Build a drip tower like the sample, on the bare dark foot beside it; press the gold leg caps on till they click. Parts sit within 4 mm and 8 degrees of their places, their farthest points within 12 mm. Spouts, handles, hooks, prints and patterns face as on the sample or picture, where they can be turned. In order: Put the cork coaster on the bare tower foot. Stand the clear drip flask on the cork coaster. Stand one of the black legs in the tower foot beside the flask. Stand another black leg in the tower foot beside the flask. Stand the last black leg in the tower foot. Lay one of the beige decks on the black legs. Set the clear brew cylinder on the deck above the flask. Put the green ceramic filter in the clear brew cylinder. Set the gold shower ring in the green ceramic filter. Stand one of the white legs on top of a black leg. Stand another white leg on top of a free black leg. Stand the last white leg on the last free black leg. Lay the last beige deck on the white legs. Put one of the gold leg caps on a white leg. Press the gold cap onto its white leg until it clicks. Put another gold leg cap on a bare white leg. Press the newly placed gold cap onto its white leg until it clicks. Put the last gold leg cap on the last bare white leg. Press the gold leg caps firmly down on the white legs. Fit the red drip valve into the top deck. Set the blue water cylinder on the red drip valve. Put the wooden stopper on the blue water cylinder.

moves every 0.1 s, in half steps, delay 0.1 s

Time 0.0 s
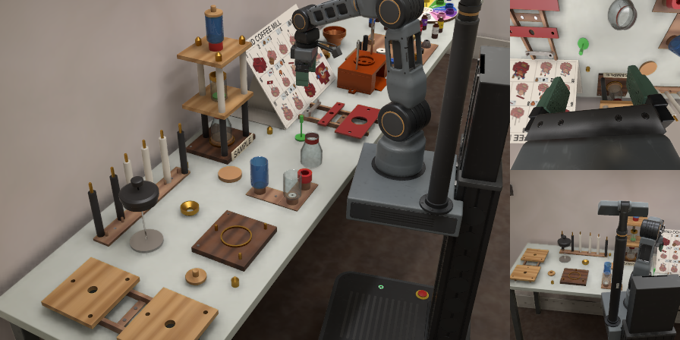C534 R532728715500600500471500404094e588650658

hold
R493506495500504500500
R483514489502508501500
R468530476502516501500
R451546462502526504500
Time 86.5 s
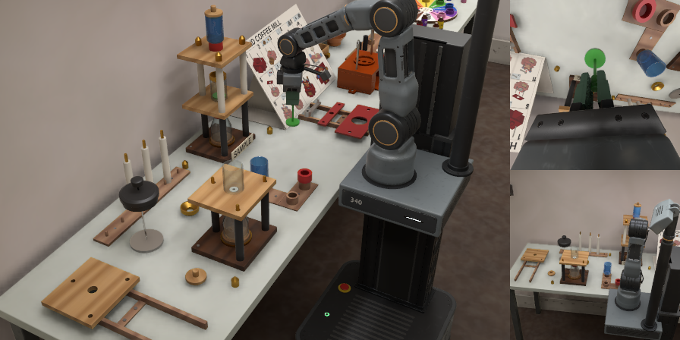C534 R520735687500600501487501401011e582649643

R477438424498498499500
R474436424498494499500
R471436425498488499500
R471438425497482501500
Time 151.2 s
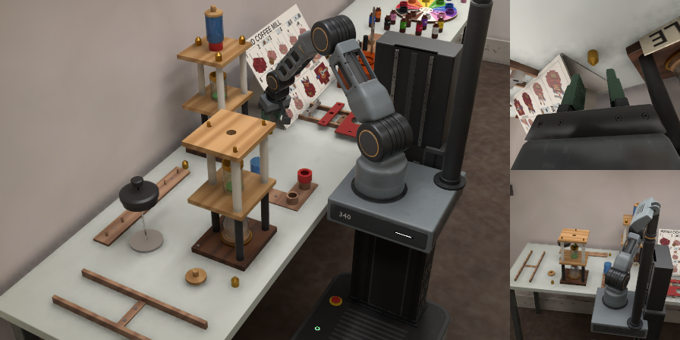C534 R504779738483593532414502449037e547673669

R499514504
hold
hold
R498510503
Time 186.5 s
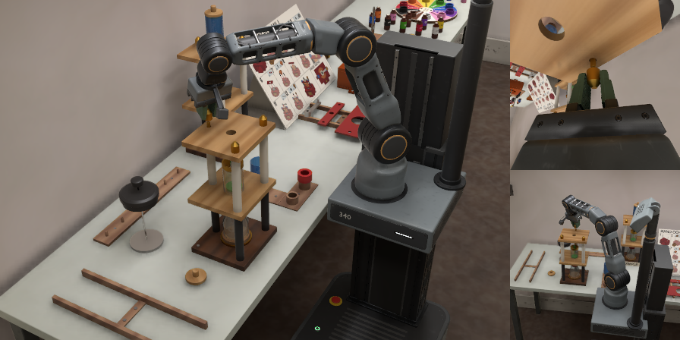C534 R462696603483594530413500450019e552654613

R498508499
R500510500
R500512500
R500510500
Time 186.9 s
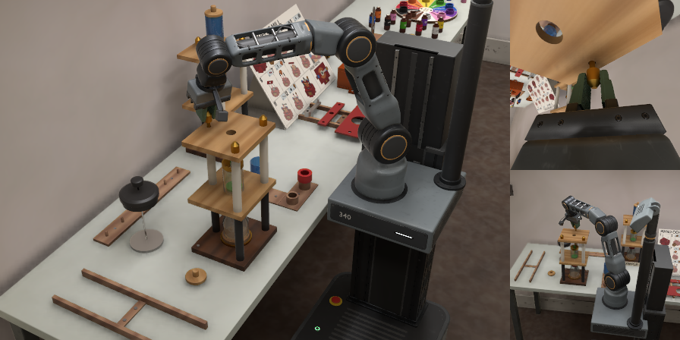C534 R462697603483594530413500450019e551654613

R500506500
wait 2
R500500500
R500494500
R500488500
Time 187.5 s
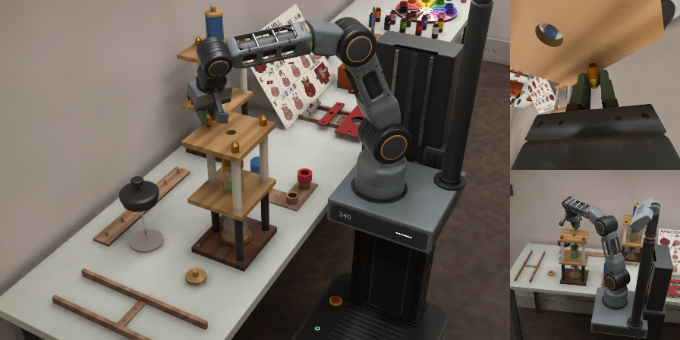C534 R462698603483594530413500450019e552654613

R500486500
R500490500
hold
hold
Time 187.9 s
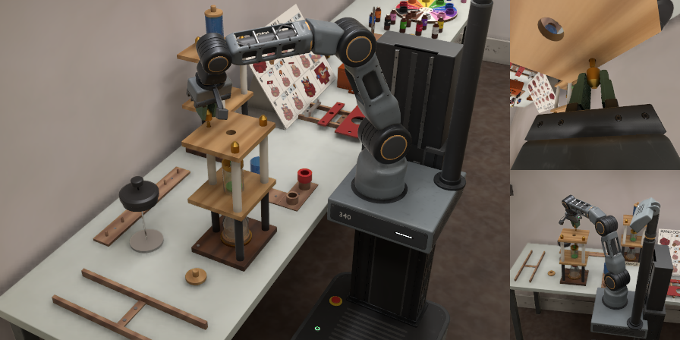C534 R462696603483594530413500450019e551654613

hold
R500502500
R500504500
R500506500
R500510500
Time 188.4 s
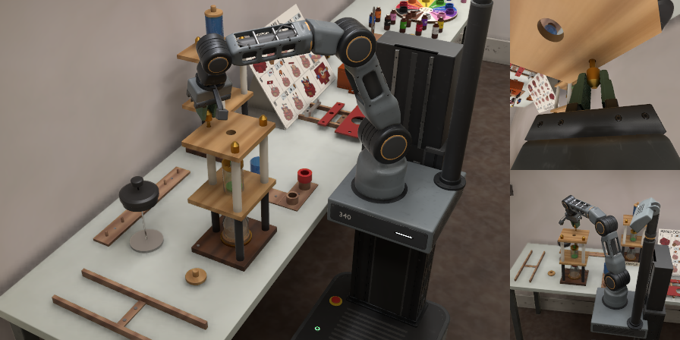C534 R462696603483594530413500450019e551654613

R500512500
R500512500
hold
hold
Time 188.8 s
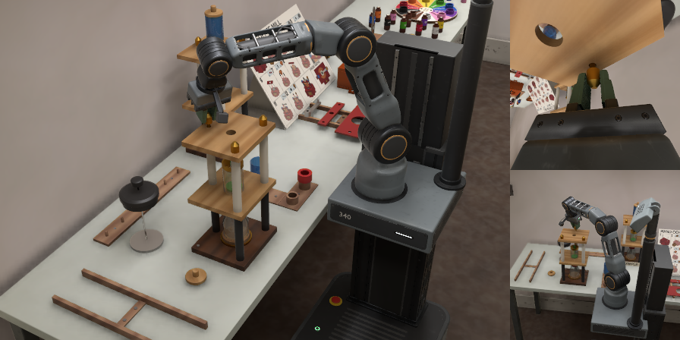C534 R462698603482594530413500450019e552654613

R500498500
R500492500
R500488500
R500486500
hold
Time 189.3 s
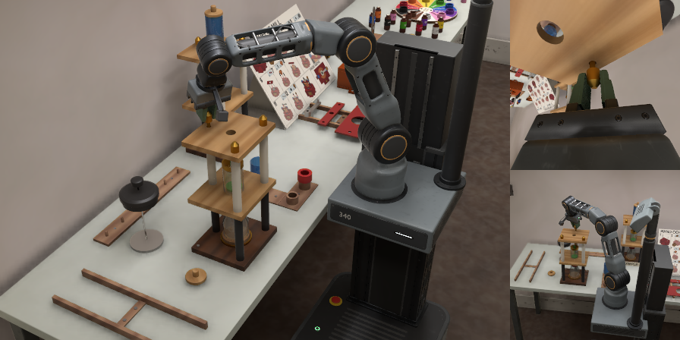C534 R462697603483594530413500450019e552654613

hold
hold
hold
R500502500
R500506500
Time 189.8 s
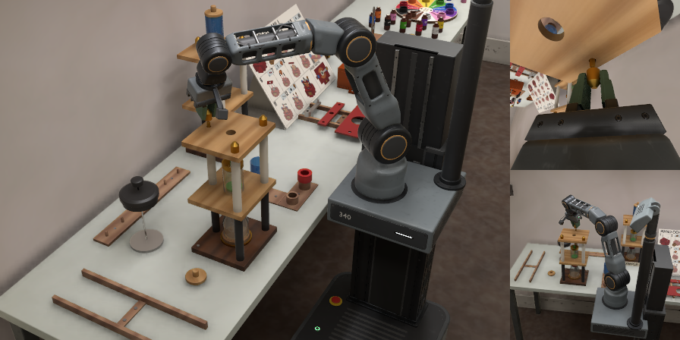C534 R462696603483594530413500450019e551654613

R500510500
R500512500
R500510500
R500506500
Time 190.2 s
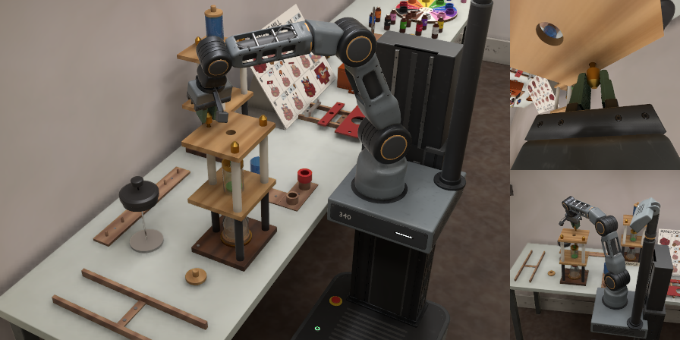C534 R462698603483594530413500450019e551654613

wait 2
R500510500
R500518500
hold
R498520499499500497511
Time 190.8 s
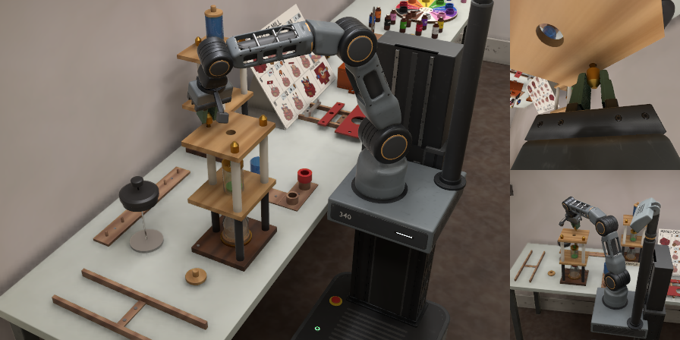C534 R462698603482594530413499450019e552654613

hold
hold
hold
R500494500
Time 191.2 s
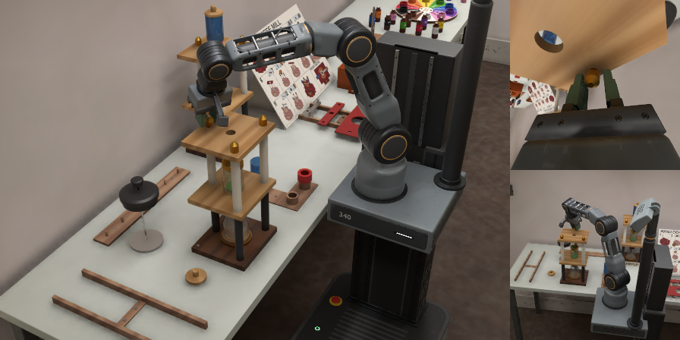C534 R462700603483594530413500450028e551654613

R503482495
R504472491500500500470
R506472492498500499500
R505480493495500497500
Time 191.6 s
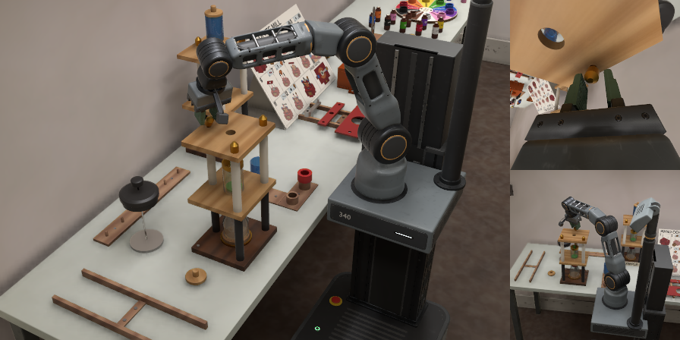C534 R462697602483594529413500450030e552654613

R502492497488500492500
R501498498481500489500
R500502500482500490500
R499502502487500494500
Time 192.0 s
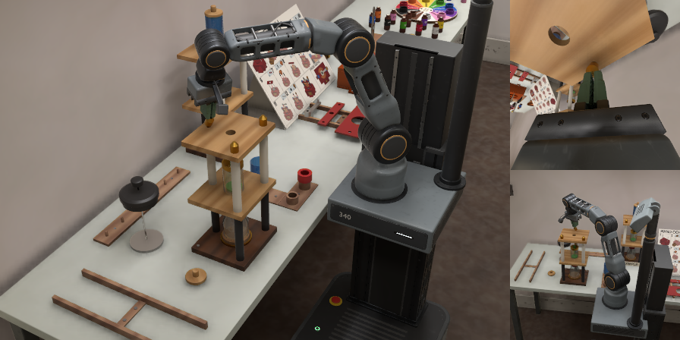C534 R463695601487596523413500450003e550655613

R500504500493500495500
R500506500
R500510500
R500518500
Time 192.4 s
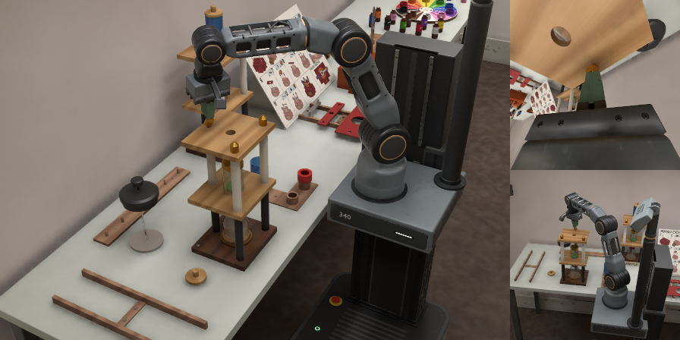C534 R463695601491598515413500450000e549655614

R497528501
R496536499
R494542501
R494546501
